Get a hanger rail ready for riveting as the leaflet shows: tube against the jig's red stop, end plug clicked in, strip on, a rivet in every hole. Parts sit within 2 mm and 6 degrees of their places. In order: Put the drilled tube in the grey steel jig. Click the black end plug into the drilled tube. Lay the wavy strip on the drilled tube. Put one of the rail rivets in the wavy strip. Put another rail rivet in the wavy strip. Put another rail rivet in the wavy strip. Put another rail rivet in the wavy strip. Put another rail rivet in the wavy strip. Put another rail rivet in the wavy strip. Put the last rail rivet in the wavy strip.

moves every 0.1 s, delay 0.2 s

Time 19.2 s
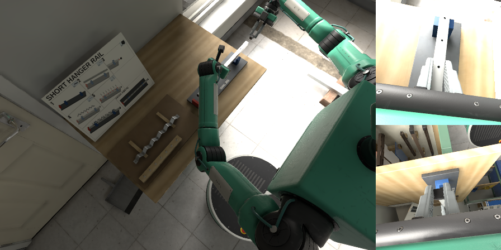C570 R589732461454571446576500435018e658687408 L549732413547569555577500436019e523708290

hold
R500498497 L499499497
R499498496
hold
R500498498 L500498498
hold
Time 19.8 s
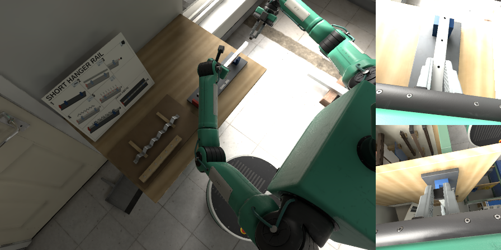C570 R589731461454571446576500435018e659687408 L548732413547569555577500436019e523708290

L500499498
L500503498500501500500
L501506498
L501507498
L500507498501500501500
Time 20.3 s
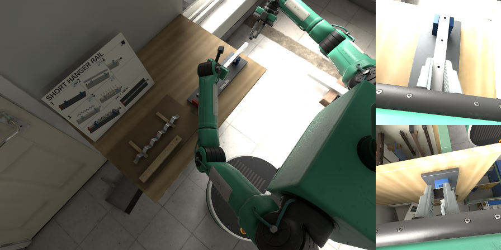C570 R589731461454571446576500435018e659687408 L548733413547570554576499435019e523708290

hold
L499501498
hold
hold
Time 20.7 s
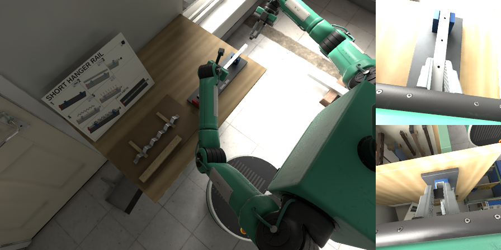C570 R589731461454571446576500435018e659687408 L549736412546570555576500435019e524709289

hold
L500505499
L500512499
L499513498
L498509497
